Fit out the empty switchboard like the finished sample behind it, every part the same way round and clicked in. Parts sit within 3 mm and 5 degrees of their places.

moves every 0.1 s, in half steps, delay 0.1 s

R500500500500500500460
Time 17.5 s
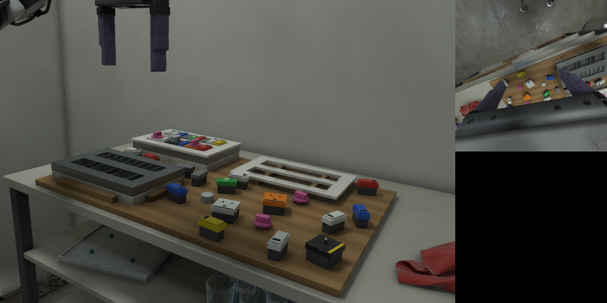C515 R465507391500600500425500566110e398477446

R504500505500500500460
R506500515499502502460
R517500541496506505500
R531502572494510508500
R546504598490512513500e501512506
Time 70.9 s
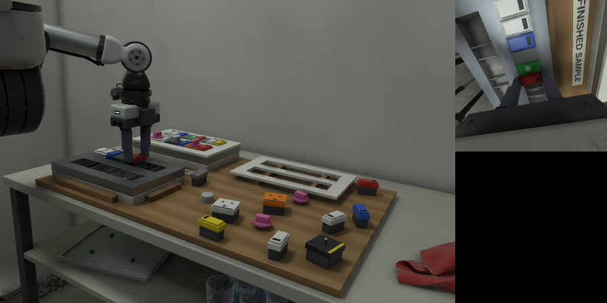C515 R449565465500600500553500585044e368489430

R500524500
hold
hold
R500514500499500502510
R500504500
R500502500
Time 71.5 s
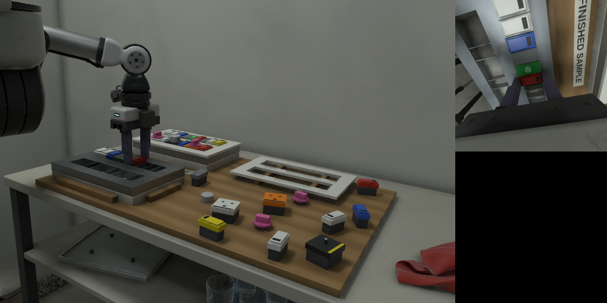C515 R449566465500600500553500585044e367490430

R500500500
R498498499500500500500
hold
R500500500
hold
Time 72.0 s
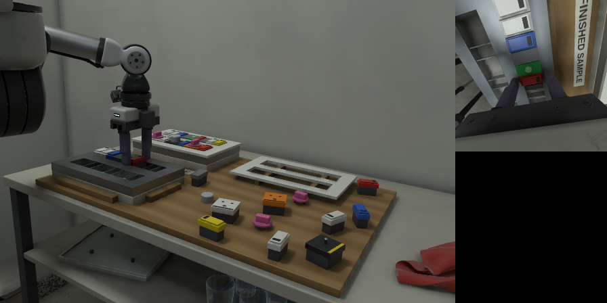C515 R449566465500600500553500585054e367490430

hold
hold
R499486502
R500474500500500500503
R503476500e500496497
R511486499
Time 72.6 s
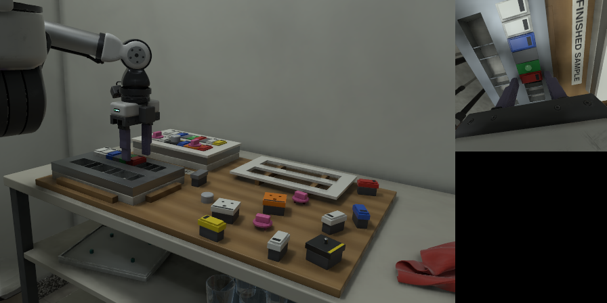C515 R449563465500600500553500585054e367488430

R534496496500498500500
R562498492500496500500
R595500485500494500500
R616500483500492500500
R622502483500492500500
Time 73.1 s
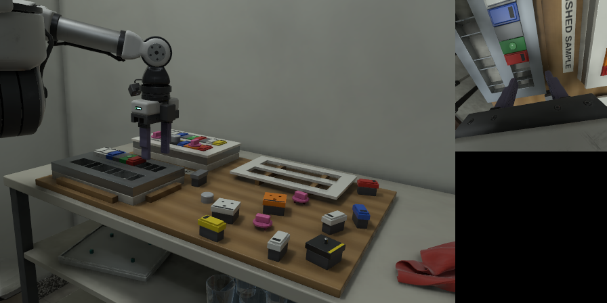C515 R467562463500600500550500587057e381487439

R613502484500494500500
R584504486500496500500
R552508492500496500500
R522514497
R508516499
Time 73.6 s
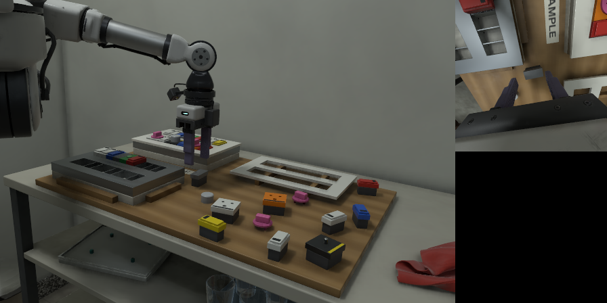C515 R485563460499600500546501589057e397487447

R500512500
hold
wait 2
R500500500
R500502500
R503512502
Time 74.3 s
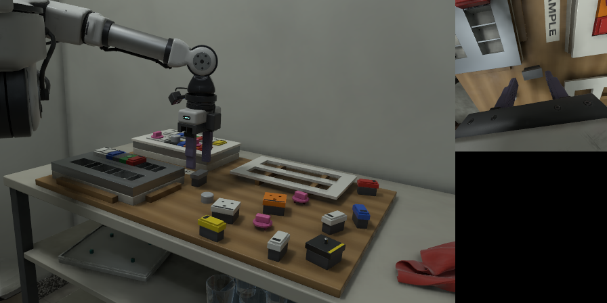C515 R486565460500600500546500589057e398488448

R505524504
R503528502
R503526500500500500460e500520507
R501518498501500498460
R500510500501500498460
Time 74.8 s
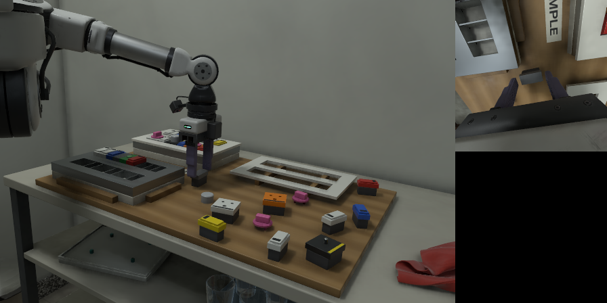C515 R486571460500600500546500589057e399492450

R500504500500500500500
R500500500500500500460
R500500500500500500490
R500500500500500500490
R500500500500500500490
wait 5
R500482500
R500460500
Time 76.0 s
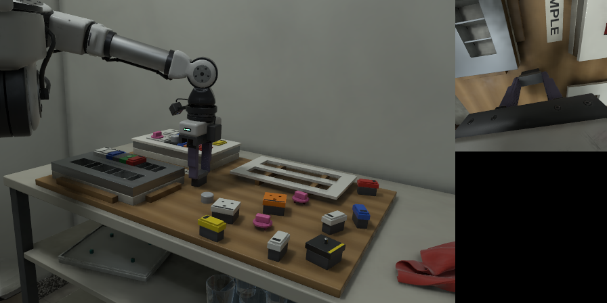C515 R486571460500600500546500589044e399492450

R494432501
R482418501500502500500
R445436503499504502500
R409470503499506502500
R380494506500508500500
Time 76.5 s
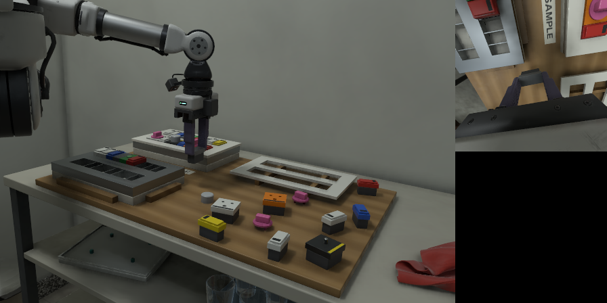C515 R482556461500600500547500588044e394485445

R371500507500508500500
R392500505499508502500e410512443
R428502502
R466508502
R489510501500500500500
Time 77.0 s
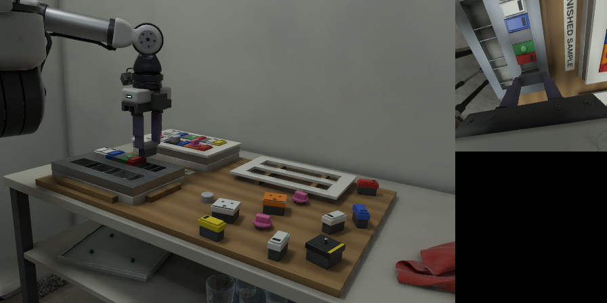C515 R455556461500600500553500585044e371486431

R499508502
R500504500
hold
hold
R500508503500502500500
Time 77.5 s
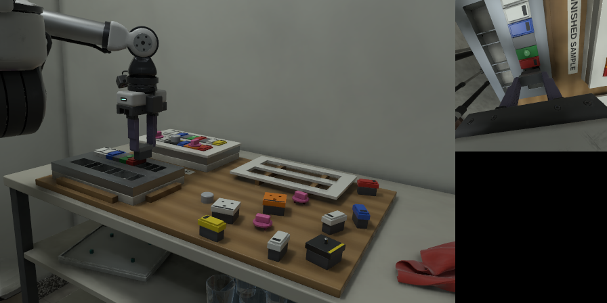C515 R453557462500600500553500585044e369487431

R500518503
R500526503
R502528501
R500530500
R500530500
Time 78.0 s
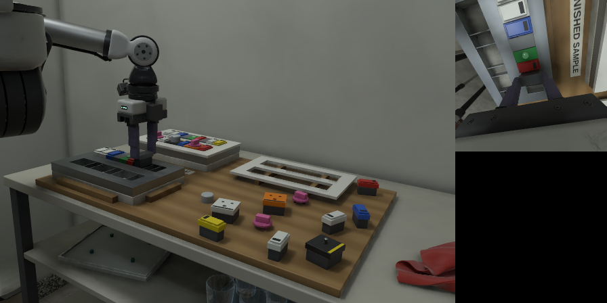C515 R453563462500600500553500585044e370489432

R500530500
R500532500
R500530500
R500532500
R500524500
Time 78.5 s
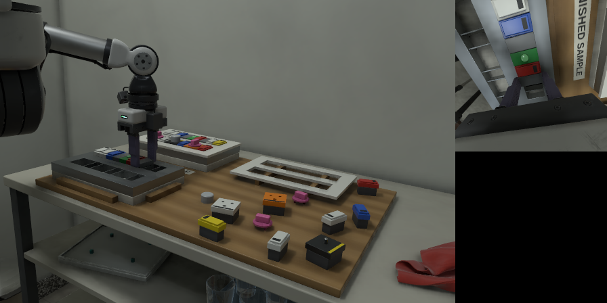C515 R453567462500600500553500585044e370491433

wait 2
R500514500497500500510
R500504500
R500500500
R500500500500500500500
hold
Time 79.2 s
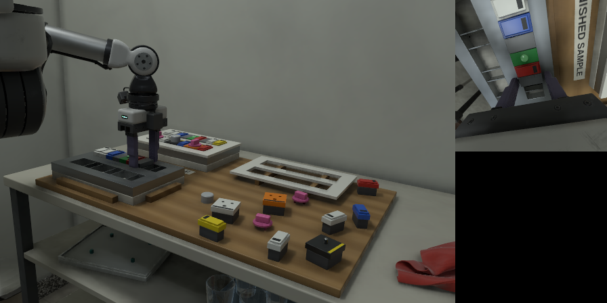C515 R454567462500600500553500584054e370491433

hold
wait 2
R500486500
R502474497500500500503
R517478491500502500500
R537492478500506500500
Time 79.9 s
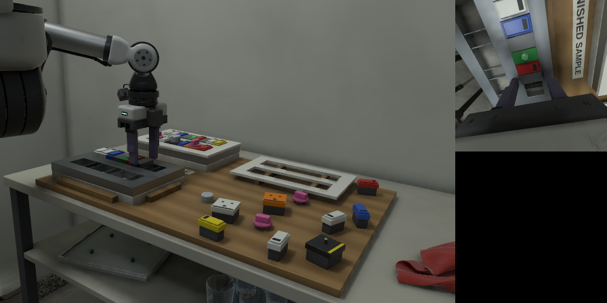C515 R454564462500600500553500585054e370489432

R572500459500508500500
R602500443500512500500
R621500432500514500500e602498561
R625500427500514500500e616502559
R625500427500514500500
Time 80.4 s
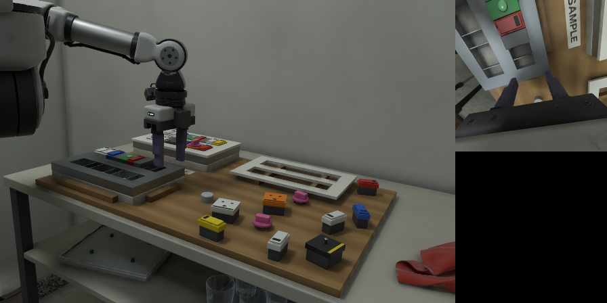C515 R477563449500600500561500579057e391487445

R626500428498514499500
R626500428498514499500
R626500428500514500500
R626500428501514498500
R626500428501514498500e641514500
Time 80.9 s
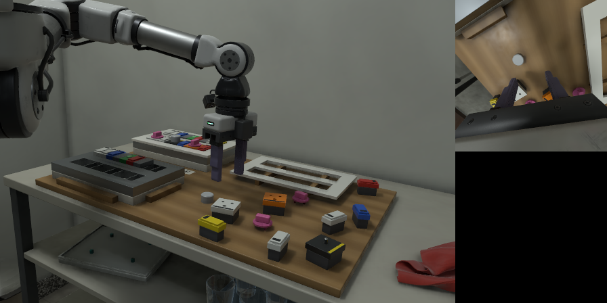C515 R506563433499600500570501572057e420487452

R626500428498514499500
R626500428498514499500
R622500430500514500500
R614500434501512498500
R589502450501510498500
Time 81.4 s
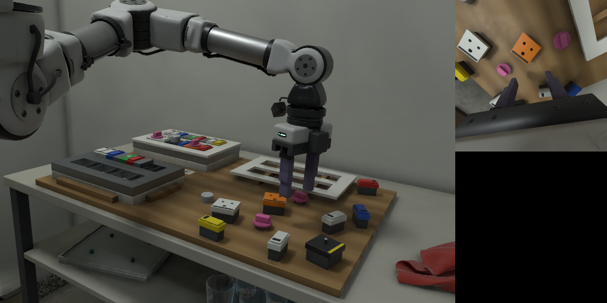C515 R538563415499600500578501563057e456490448

R560504468
R528508486498504499500
R509514495
R500512500
hold
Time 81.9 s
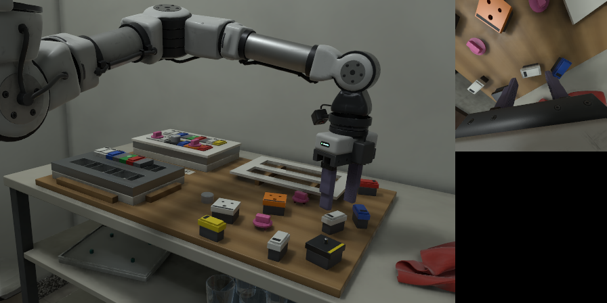C515 R552565407499600499581501558057e470493443

hold
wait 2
R499512504
R496524505
R498530503
R500526500500500500460
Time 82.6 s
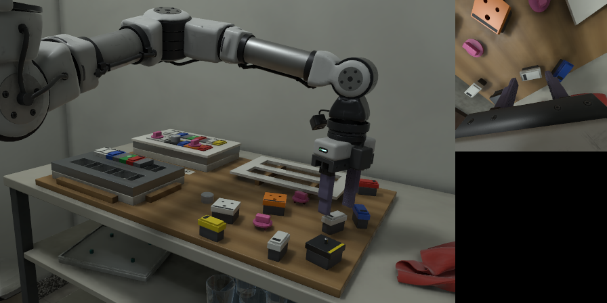C515 R551567408500600500581501558057e470494443

R500518500500500500460
R500508500501500498460
R500502500501500498460
R500502500500500500490
R500502500500500500490
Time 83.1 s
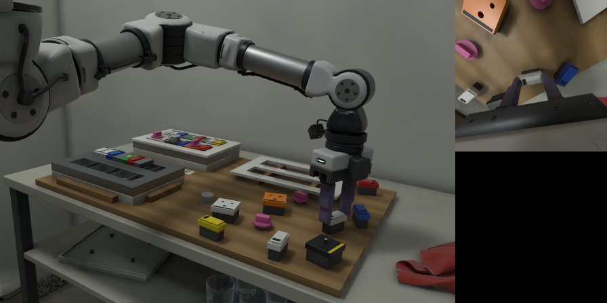C515 R551571408500600500581500558044e470496443

R500502500500500500490
hold
hold
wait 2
R500488500
R499468502
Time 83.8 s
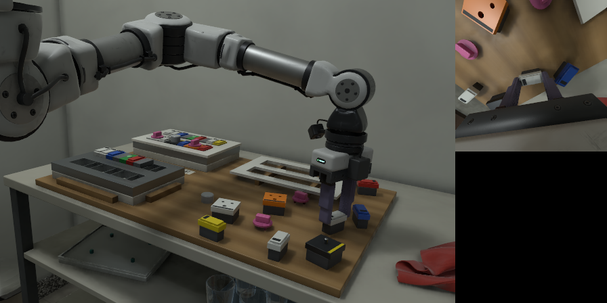C515 R551571408500600500581500558044e470496443

R498438503500502500500
R491420505500508500500
R471434515500526500500
R444462530499548502500e442492526
R414486550499572502500e413510541
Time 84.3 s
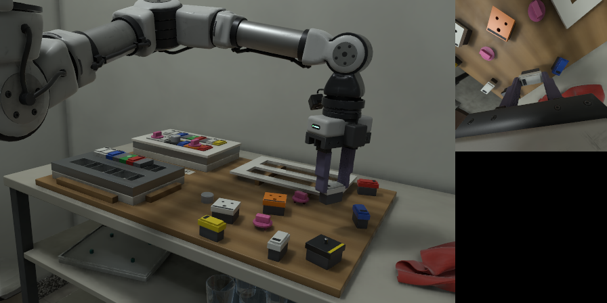C515 R547557410500600500588500548044e466489444

R395496561500590500500
R384500565500598500500
R383502564500600500500
R384502565500600503500
R383500566500602503500
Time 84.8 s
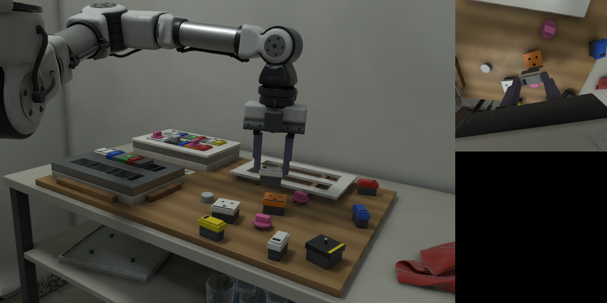C515 R517556426500600500593500462044e431494454

R383500566499602502500
R383500567500600500500
R384500565500600500500e369540483
R384500565500602500500
R384500565499602502500
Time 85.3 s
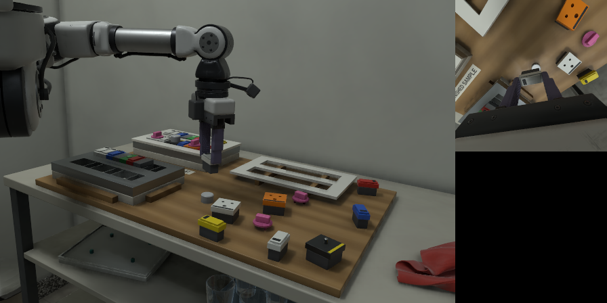C515 R487556443501600500530500404044e397503451

R384500565502600501500
R391500563502596501500
R400500557502588501500
R426500544500566503500
R454502527499542502500
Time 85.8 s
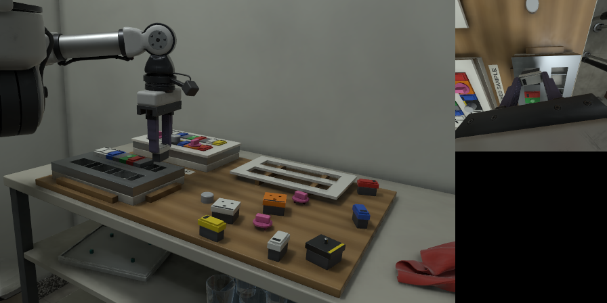C515 R461556457501600500455501411044e373510439

R480506513499522502500
R495510504
R500508500
hold
hold
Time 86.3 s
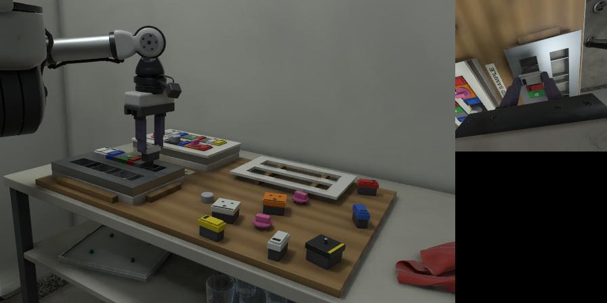C515 R458557459500600500446500416044e371511438

hold
R500508500500498500500
R500518500
R500526500
R500528500
R500530500
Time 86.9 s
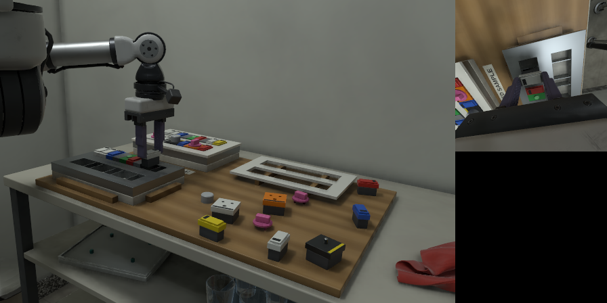C515 R458561459500600500447500415044e371512438

R500530500
R501530498500500500500
R501530498
R501530498
R501528498e500520500
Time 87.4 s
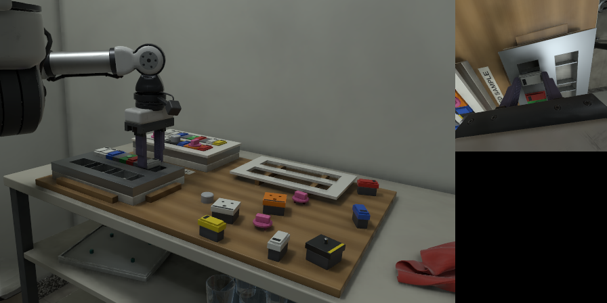C515 R458566459500600501447501415044e371515438

R501524498e500520500
hold
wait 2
R501514498497500500510
R501504498
R501500498
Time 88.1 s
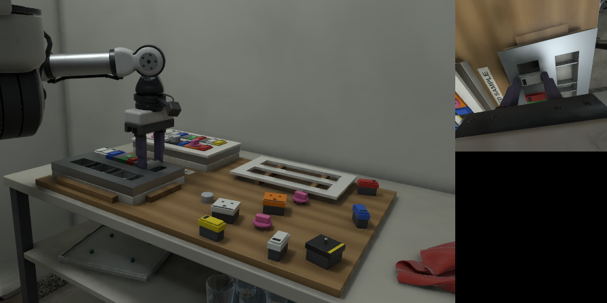C515 R458566459500600501447501415044e371516438

hold
hold
R500500500500500500500
R500500500
hold
hold
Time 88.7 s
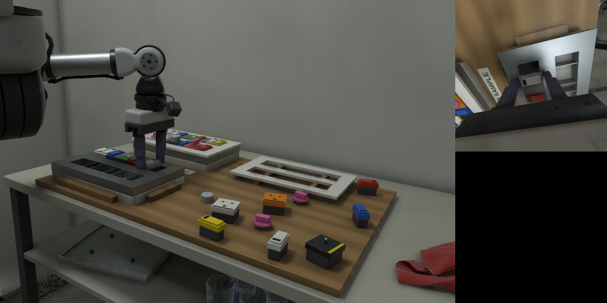C515 R458566459500600500447500415054e371516438

R500486500
R500472500500500500503
R502474497500498500500
R507486488500492500500
R523496460500474500500
R541498431500454500500
